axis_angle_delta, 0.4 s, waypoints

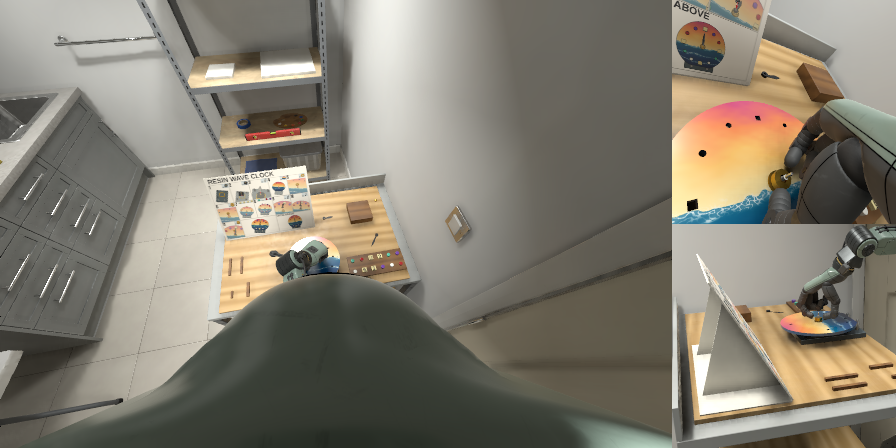R 489 74 60, -1 0 -100, 82 -58 -1, 16, tips 22 32 129, 23 81 131, 8 52 89, -13 49 79. Base. Camera 97 -4 968, 53 -2 -85, -4 -100 0

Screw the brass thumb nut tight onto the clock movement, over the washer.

position: 0.3 0.0 0.0; rotation: 0.01 -0.03 1.00 25.9; gripper: 1.6; thumb: 0.0 0.0 0.0; index: 0.0 0.0 0.0; middle: 0.0 0.0 0.0; ring: 0.0 0.0 0.0
base: 0.0 0.0 0.0
